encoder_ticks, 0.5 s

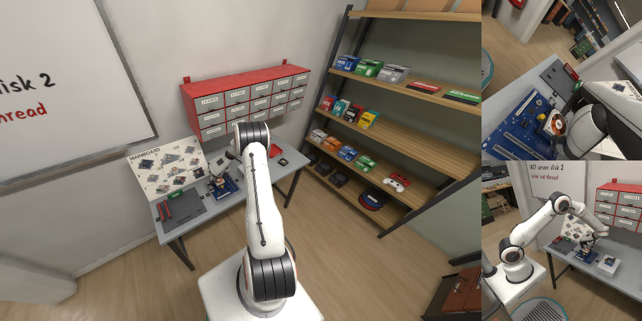R joints 24 51 85 -114 -72 51, 653 -113 65, 22 2 -98, -2 100 1, 31, tips 19 31 176, 20 103 177, 9 64 89, -14 61 80, -32 60 72. Torso joints 578. Base. Camera 11 112 880, 61 -37 -70, -52 -85 0
2322,2631,3013,749,1230,2633,31,19,31,176,20,103,177,9,64,89,-14,61,80,-32,60,72,578,0,0,2048

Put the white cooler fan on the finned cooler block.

2321,2631,3011,749,1225,2639,36,19,27,176,20,107,178,9,64,90,-14,61,79,-31,60,72,578,0,0,2048
